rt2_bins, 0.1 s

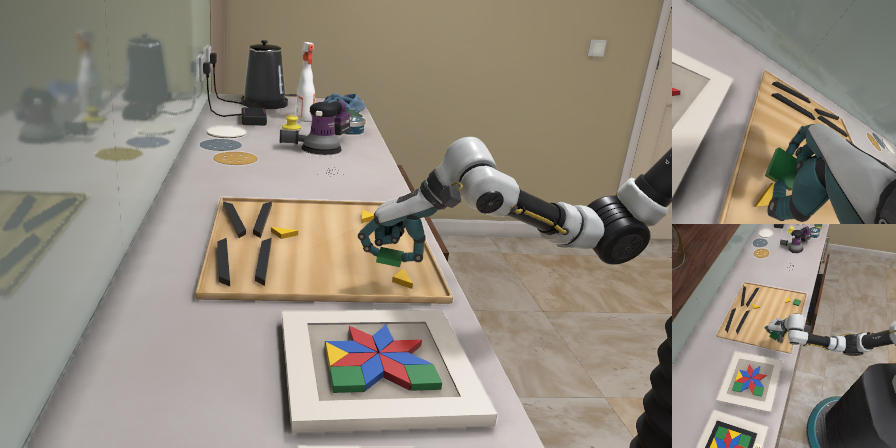R 512 -394 55, 4 -3 -100, 84 -54 5, 24, tips 16 20 106, 17 73 107, 6 45 62, -10 42 56, -22 42 51. Base. Camera 969 543 548, -32 -86 -38, -94 33 6

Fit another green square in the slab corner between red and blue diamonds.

0 133 145 128 128 127 136 231 128 128 128 128 128 128 128 128 128 128 128 128 128 128 128 128 128 128
